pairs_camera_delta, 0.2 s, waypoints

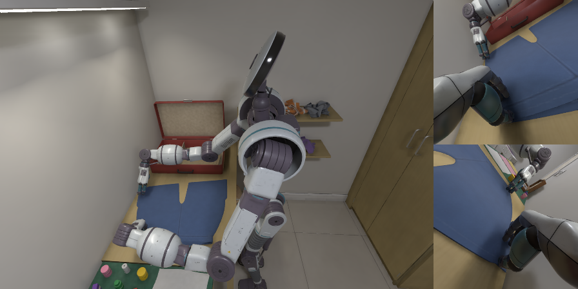R -517 321 1424, -26 84 48, 6 51 -86, 37, tips 20 27 153, 29 85 154, 6 82 154. L -402 517 1123, 5 82 57, 22 54 -81, 36, tips 21 -27 154, 30 -84 155, 6 -83 155. Base. Camera 1056, -6 -83 -56

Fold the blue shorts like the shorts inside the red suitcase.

R: position x=+0 y=+3 z=-1 rotation rx=-0.2 ry=+0.1 rz=-0.1 grip=-8 thumb thumb_x=+1 thumb_y=+3 thumb_z=+0 index index_x=+0 index_y=-5 index_z=+0 middle middle_x=+0 middle_y=-5 middle_z=+0 | L: position x=-1 y=+1 z=+5 rotation rx=+0.6 ry=+0.0 rz=+0.0 grip=-5 thumb thumb_x=+1 thumb_y=-1 thumb_z=-1 index index_x=+0 index_y=+5 index_z=+0 middle middle_x=+0 middle_y=+5 middle_z=+0
